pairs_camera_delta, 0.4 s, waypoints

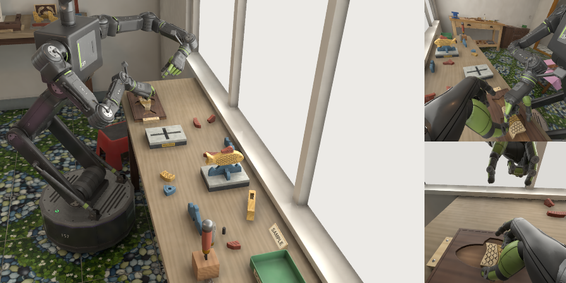R -353 -245 2302, -8 35 93, 99 -4 10, 49, tips 15 3 124, 15 90 125, 6 43 72, -10 41 63, -22 40 55. L -249 -349 2242, -72 63 28, -13 -52 84, 43, tips 15 -7 124, 15 -87 125, 6 -43 74, -10 -40 66, -21 -39 59. Base. Camera 1105, 4 -84 -54

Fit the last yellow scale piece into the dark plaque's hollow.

R: position x=+26 y=+70 z=-125 rotation rx=-0.7 ry=+7.6 rz=+5.1 grip=-1 thumb thumb_x=+0 thumb_y=+1 thumb_z=+0 index index_x=+0 index_y=+0 index_z=+0 middle middle_x=+0 middle_y=+1 middle_z=+2 ring ring_x=+0 ring_y=-1 ring_z=+3 little little_x=+0 little_y=+0 little_z=+3 | L: position x=+0 y=+0 z=-1 rotation rx=+0.1 ry=+0.0 rz=+0.1 thumb thumb_x=+0 thumb_y=+0 thumb_z=+0 index index_x=+0 index_y=-1 index_z=+0 middle middle_x=+0 middle_y=+0 middle_z=+0 ring ring_x=+0 ring_y=+0 ring_z=+0 little little_x=+0 little_y=+0 little_z=-1 | base forward=+0 left=+0 turn_left=+0.0
